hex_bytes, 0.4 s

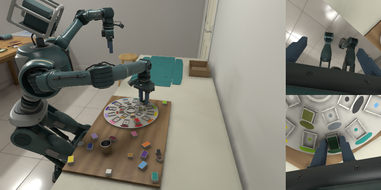R 9 568 961, 0 100 -1, -76 0 65, 28. L -204 356 1249, 0 100 0, 24 0 -97, 110. Base. Camera 607, 0 48 87, 100 -1 0

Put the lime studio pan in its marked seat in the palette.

7FB7F577C7FC8007F2BE3800800800800800800000800800800
